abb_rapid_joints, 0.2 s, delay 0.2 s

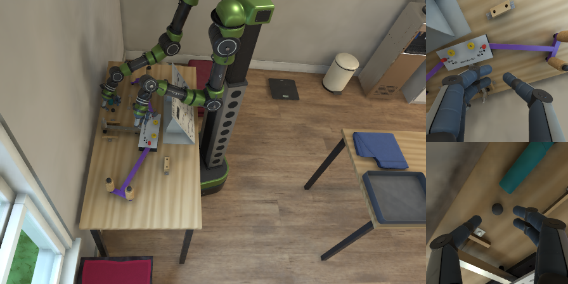R joints -8 11 62 19 -40 148, 556 -131 851, -5 -3 -100, -87 -49 6, 52, tips 0 -35 146, 12 34 147, -12 35 146. L joints -8 -6 124 -32 -92 -133, 445 230 1098, 0 -1 -100, 67 74 -1, 18, tips 0 18 145, 12 -17 146, -12 -17 147. Torso joints 831. Base. Camera 625 1260 2446, -30 -51 -81, -94 32 15
T_ROB_R: MoveAbsJ [-8.4,11.5,61.8,19.4,-40.1,147.6], vmax, fine, tool0;
T_ROB_R: g_MoveTo 51.9;
T_ROB_R: Set_thumb [0.0,-34.8,145.5];
T_ROB_R: Set_index [11.5,34.0,146.7];
T_ROB_R: Set_middle [-11.5,34.5,146.3];
T_ROB_L: MoveAbsJ [-7.6,-6.2,123.9,-31.7,-92.0,-132.6], vmax, fine, tool0;
T_ROB_L: g_MoveTo 17.9;
T_ROB_L: Set_thumb [0.0,18.3,145.5];
T_ROB_L: Set_index [11.5,-16.6,146.5];
T_ROB_L: Set_middle [-11.5,-16.8,146.7];
Set_torso [831.5];
Set_base [0.0,0.0,0.0];

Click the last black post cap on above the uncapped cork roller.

T_ROB_R: MoveAbsJ [-8.2,14.6,51.6,22.4,-33.4,143.9], vmax, fine, tool0;
T_ROB_R: g_MoveTo 35.9;
T_ROB_R: Set_thumb [0.0,-26.2,145.5];
T_ROB_R: Set_index [11.5,25.6,146.7];
T_ROB_R: Set_middle [-11.5,26.1,146.4];
T_ROB_L: g_MoveTo 18.1;
T_ROB_L: Set_thumb [0.0,18.4,145.5];
T_ROB_L: Set_index [11.5,-16.7,146.4];
T_ROB_L: Set_middle [-11.5,-17.0,146.4];
Set_base [0.0,0.1,0.0];
